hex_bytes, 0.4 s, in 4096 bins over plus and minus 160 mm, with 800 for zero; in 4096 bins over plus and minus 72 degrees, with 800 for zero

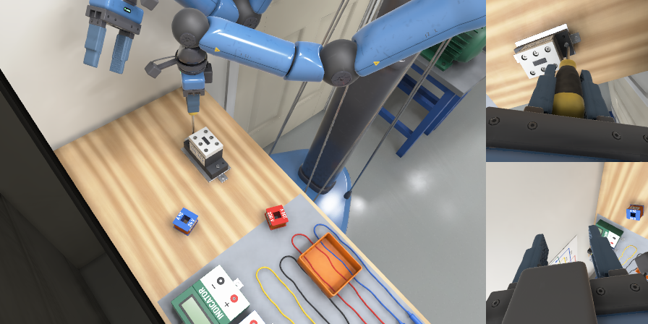R -222 532 545, -23 66 -71, 48 71 51, 56. L -61 714 617, -1 100 0, -17 0 98, 30. Base. Camera 911, 8 85 53, 100 -9 0

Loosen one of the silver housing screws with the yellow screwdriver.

8008008008008008006847EE7F38CC80E7FF800FEC800800800
